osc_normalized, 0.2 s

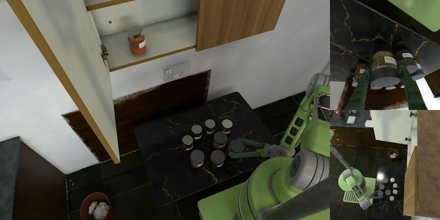R 449 -85 788, 59 38 -71, -54 84 0, 100. Camera 6 490 2066, 58 -15 -80, -34 -94 -6

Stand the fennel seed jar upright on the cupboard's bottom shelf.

[-0.002, 0.001, 0.229, 0.000, 0.000, 0.000, -0.21]
